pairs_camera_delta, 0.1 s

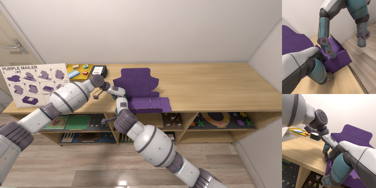R -143 100 756, -25 38 89, 1 -92 39, 72, tips 22 12 153, 30 104 154, 5 106 158. L -142 56 872, 11 60 79, -99 12 4, 3, tips 20 -46 152, 32 -69 154, 6 -70 154. Base. Head 0 48. Camera 711, 0 -67 -75

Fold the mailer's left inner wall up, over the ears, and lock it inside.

R: position x=+32 y=+7 z=-25 rotation rx=-3.1 ry=-0.3 rz=+0.1 grip=-5 thumb thumb_x=+0 thumb_y=+0 thumb_z=+0 index index_x=+0 index_y=+0 index_z=+1 middle middle_x=-1 middle_y=-9 middle_z=+0 | L: position x=+0 y=+0 z=-1 rotation rx=+0.2 ry=+0.0 rz=+0.2 grip=-3 thumb thumb_x=+5 thumb_y=-29 thumb_z=-12 index index_x=-2 index_y=+18 index_z=-8 middle middle_x=+1 middle_y=+9 middle_z=-5 | base forward=+0 left=+0 turn_left=+0.0
